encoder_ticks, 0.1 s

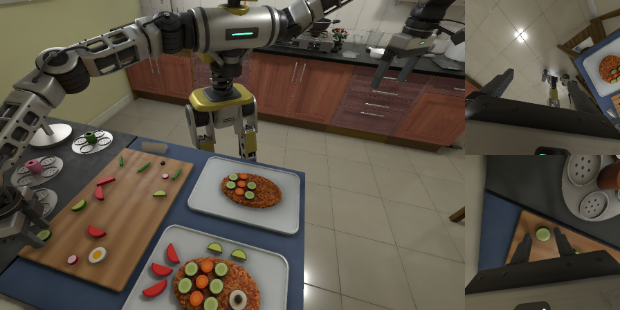R joints 65 73 -91 41 -75 68 -122, 356 -670 832, 0 1 -100, -100 5 0, 45. L joints -32 132 35 95 124 -83 27, 439 321 1122, 0 0 -100, 0 -100 0, 110. Torso joints 435. Base. Camera 776 -356 1357, -65 34 -68, 42 90 5
2787,2878,1010,2512,1198,2827,660,45,1682,3552,2445,3126,3463,1106,2350,110,435,0,0,2048

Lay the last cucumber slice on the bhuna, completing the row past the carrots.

2777,2870,1011,2501,1204,2820,654,45,1681,3552,2445,3126,3463,1106,2350,110,435,0,0,2048
